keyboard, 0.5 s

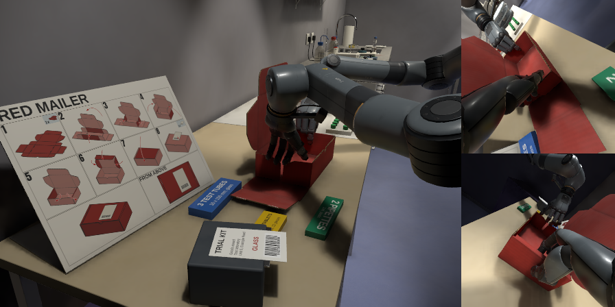R 236 354 1028, -11 98 -17, -47 -20 -86, 0, tips 16 34 123, 24 55 123, 6 46 62, -14 42 57. L 108 339 784, -27 95 -14, -34 -23 -91, 0, tips 67 -95 80, 27 -81 104, 6 -85 111, -16 -79 106. Base. Camera 404, 0 36 93, 100 1 0

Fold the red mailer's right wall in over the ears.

R> x1 thumb -1 -3 1 index 0 4 2 L> w1
